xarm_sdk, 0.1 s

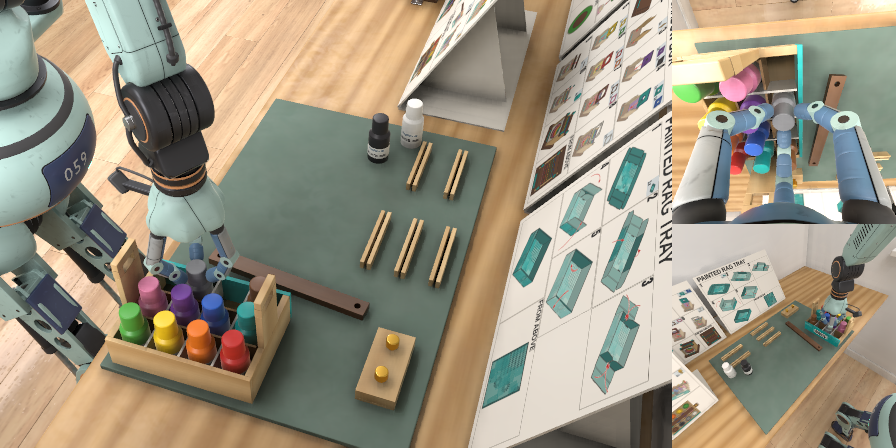R 355 -207 95, 0 0 -100, 61 79 0, 28, tips 0 -22 146, 19 11 146, -19 11 146. Base. Camera 676 -772 821, -17 68 -72, 97 26 2
arm.set_servo_cartesian([355.1, -206.6, 95.0, 179.9, 0.2, 142.3])
arm.set_gripper_position(166)
arm.move_thumb(0.0, -22.2, 146.2)
arm.move_index(19.1, 10.8, 145.7)
arm.move_middle(-18.5, 11.0, 145.8)
base.move(0.0, 0.0, 0.0)

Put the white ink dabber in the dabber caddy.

arm.set_servo_cartesian([355.1, -206.6, 103.0, 179.9, 0.2, 142.3])
arm.set_gripper_position(186)
arm.move_thumb(0.0, -24.2, 147.2)
arm.move_index(21.1, 11.8, 146.7)
arm.move_middle(-20.5, 12.0, 146.8)
base.move(0.1, 0.1, 0.0)
